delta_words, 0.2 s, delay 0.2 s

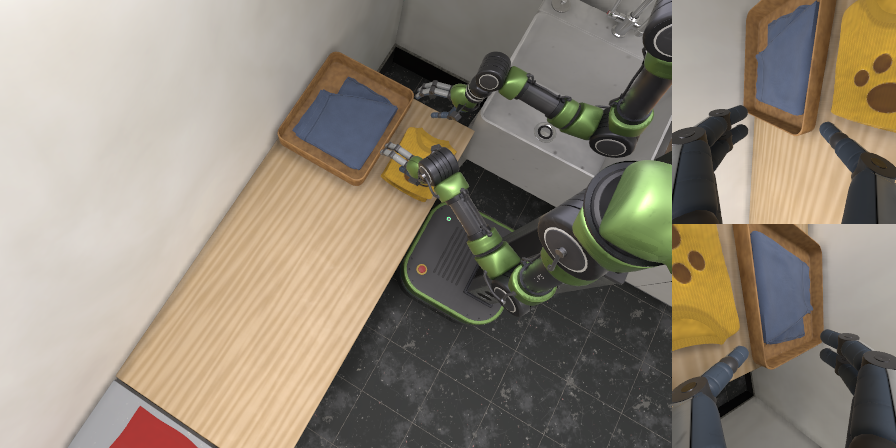R 275 1182 659, -73 65 20, -57 -75 34, 79, tips 0 -49 146, 12 48 147, -12 48 147. L 169 1182 479, -52 65 55, 58 74 -33, 80, tips 0 49 146, 12 -48 147, -12 -48 147. Base. Camera 1373, 0 97 24, 100 0 0

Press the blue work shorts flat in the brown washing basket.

done
